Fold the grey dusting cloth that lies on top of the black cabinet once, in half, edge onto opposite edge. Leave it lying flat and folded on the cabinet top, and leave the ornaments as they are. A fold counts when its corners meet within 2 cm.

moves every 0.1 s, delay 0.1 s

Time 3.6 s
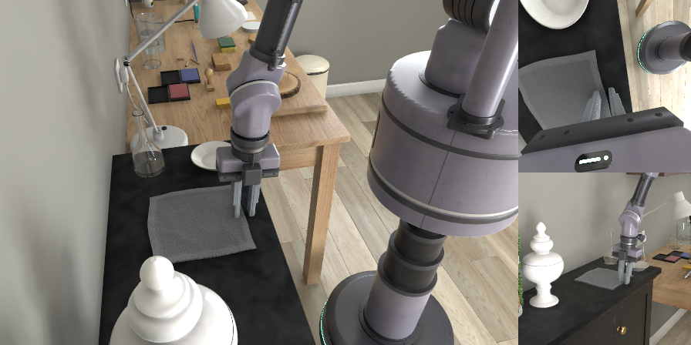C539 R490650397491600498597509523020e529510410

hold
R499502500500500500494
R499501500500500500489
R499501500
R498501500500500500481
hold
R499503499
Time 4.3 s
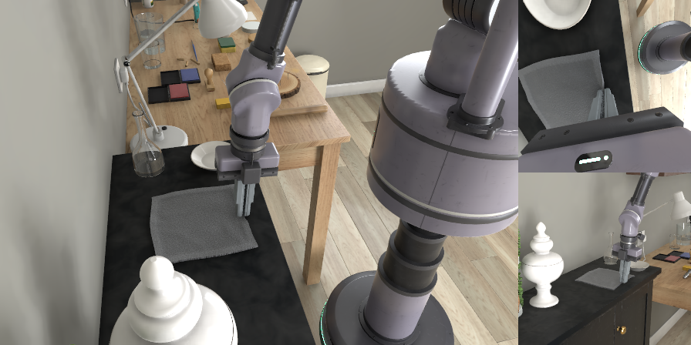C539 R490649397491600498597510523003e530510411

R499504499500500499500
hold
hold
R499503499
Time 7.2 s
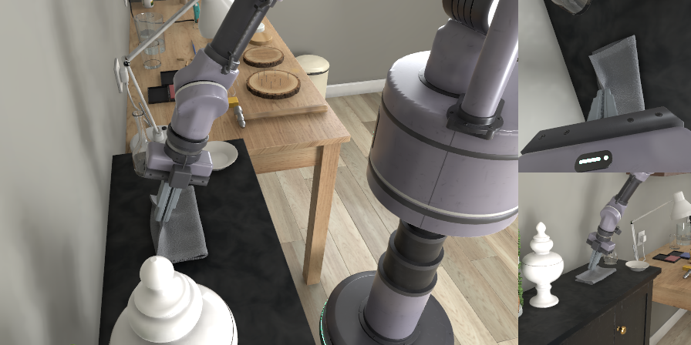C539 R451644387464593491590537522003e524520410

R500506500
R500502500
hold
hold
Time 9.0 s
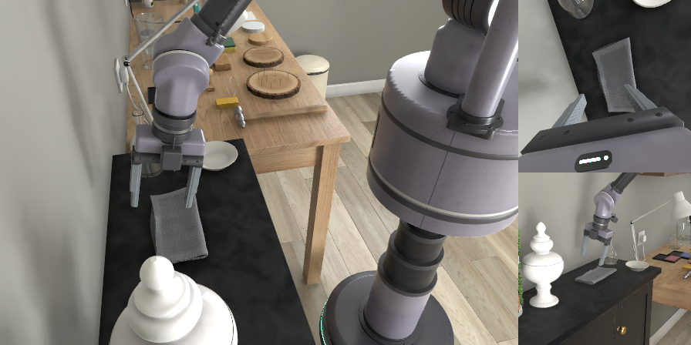C539 R455628386481598495595520523106e528512410

R520472491503500486500
R515480493502500490500
R510487496502500494500
R507491497501500496500
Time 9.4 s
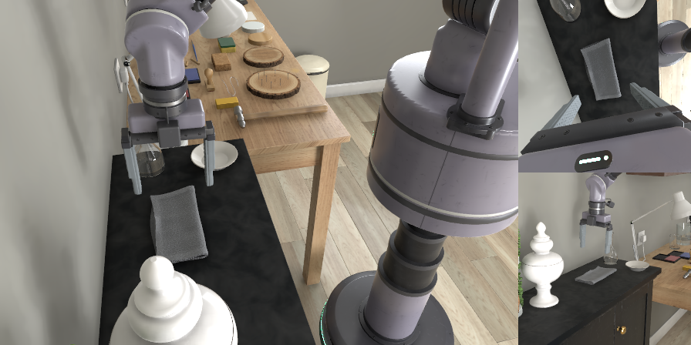C539 R463617382497600499597503523110e530510408

R504496498
hold
hold
hold
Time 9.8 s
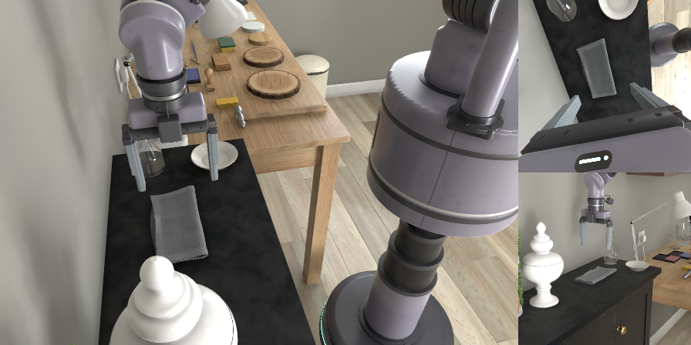C539 R464615382500600500597500523110e530510408

hold
hold
hold
hold
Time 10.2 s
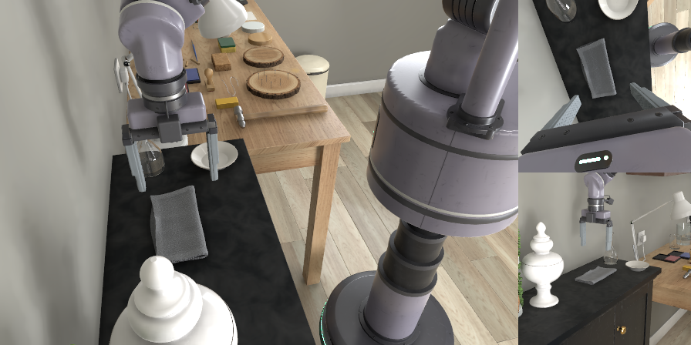C539 R464615382500600500597500523110e530510408

hold
hold
hold
hold
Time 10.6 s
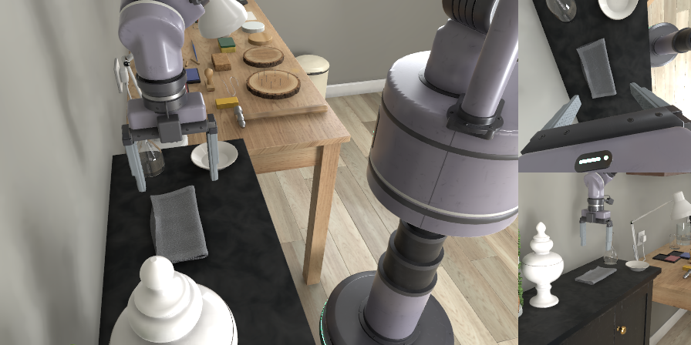C539 R464615382500600500597500523110e530510408

done
